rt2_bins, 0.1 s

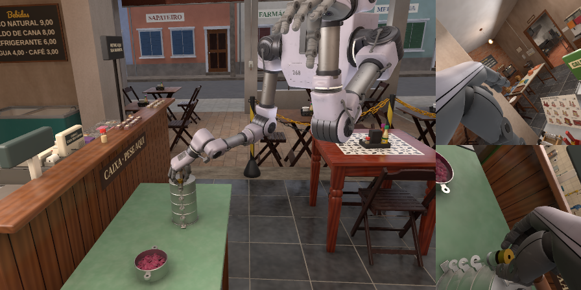R 414 -411 1024, -12 -29 -95, 93 -36 -1, 23, tips 15 28 125, 22 66 126, 5 65 126, -12 43 56, -28 40 51. L 566 291 1588, 57 5 -82, -82 -2 -57, 96, tips 15 12 123, 26 -105 124, 5 -106 125, -16 -106 122, -40 -102 103. Base. Camera 1082 676 1601, -60 -74 -31, -77 64 -3

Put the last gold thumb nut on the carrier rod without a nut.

0 128 128 128 128 128 165 182 128 128 128 128 126 128 128 128 128 128 127 130 129 127 130 128 128 128 128 128 128 0 128 128 128 128 128 128 128 128 128 128 128 128 128 128 128 128 128 128
